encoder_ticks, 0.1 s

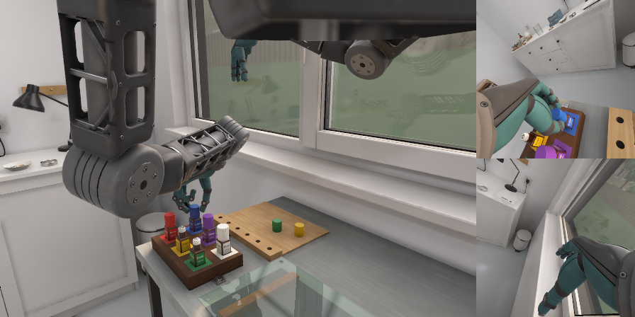R joints 58 8 -43 79 20 -90 39, 672 -45 421, 0 0 -100, 100 1 0, 96, tips 15 -12 123, 21 106 124, 4 106 125, -13 107 122. L joints 7 12 -40 95 -23 -102 102, 428 159 97, 0 0 -100, -41 -91 0, 24, tips 15 -27 124, 24 -65 126, 6 -66 125, -10 -40 66. Torso joints 492. Camera -325 234 432, 93 -25 -27, -26 -96 -3
2708,2142,1562,2948,2279,1027,2489,96,15,-12,123,21,106,124,4,106,125,-13,107,122,2122,2179,1587,3127,1785,889,3205,24,15,-27,124,24,-65,126,6,-66,125,-10,-40,66,492

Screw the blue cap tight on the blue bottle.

2708,2142,1562,2949,2279,1027,2490,96,15,-12,123,21,106,124,4,106,125,-13,107,122,2114,2226,1564,3165,1804,944,3140,18,15,-30,124,24,-62,126,6,-63,125,-10,-40,66,492
